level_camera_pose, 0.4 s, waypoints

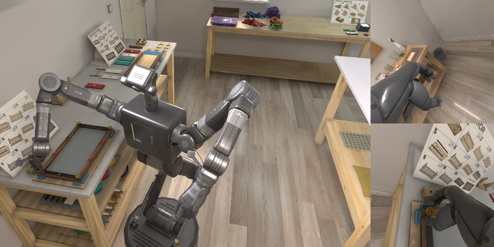R -733 1059 963, 0 100 0, -78 0 62, 26, tips 14 27 124, 24 68 125, 6 66 125, -10 43 56, -22 42 51. L 20 849 572, 0 100 0, 75 0 66, 46, tips 15 -16 124, 24 -77 125, 6 -77 125, -10 -40 66, -22 -39 60. Base. Camera 1119, 1 62 79, 100 -1 0
R317765491500600500422500562026t500500500i500500500m500500500r500500500l500500500 L505712393500600500575500566046t500500500i500500500m500500500r500500500l500500500 B500500500

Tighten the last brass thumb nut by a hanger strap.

R317765491500600500402500479032t500497500i500501500m500504500r500497507l501497506 Li500501500l500500499
